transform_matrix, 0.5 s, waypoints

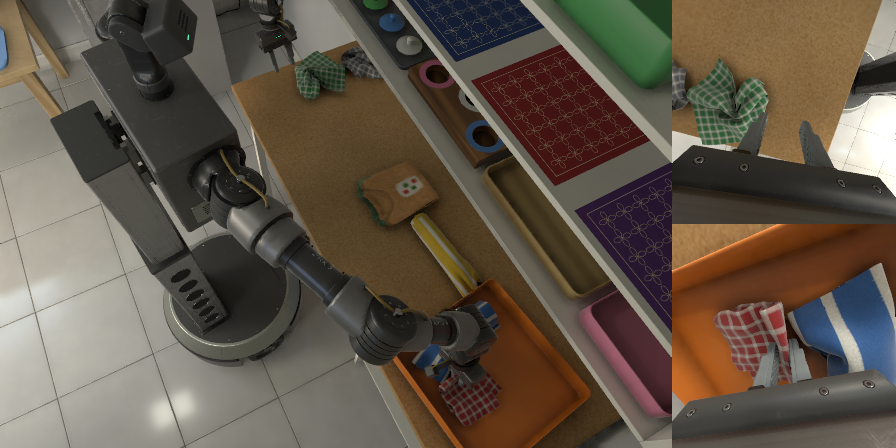R 337 -783 872, 0 -24 -97, 0 97 -24, 16. L 475 247 992, 3 -28 -96, -100 8 -5, 45. Base. Camera -63 -752 2175, 27 35 -90, 82 -57 2
right matrix: -1.000 0.004 -0.001 0.337 0.004 0.971 -0.237 -0.783 0.000 -0.237 -0.971 0.872; gripper: 0.016
left matrix: -0.087 -0.996 0.026 0.475 -0.958 0.076 -0.277 0.247 0.274 -0.049 -0.961 0.992; gripper: 0.045
base: 0.000 0.000 0.000

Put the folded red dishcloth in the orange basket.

right matrix: -1.000 0.003 -0.004 0.346 0.004 0.985 -0.171 -0.753 0.004 -0.171 -0.985 0.885
left matrix: -0.087 -0.996 0.024 0.475 -0.955 0.076 -0.287 0.247 0.284 -0.048 -0.958 0.991
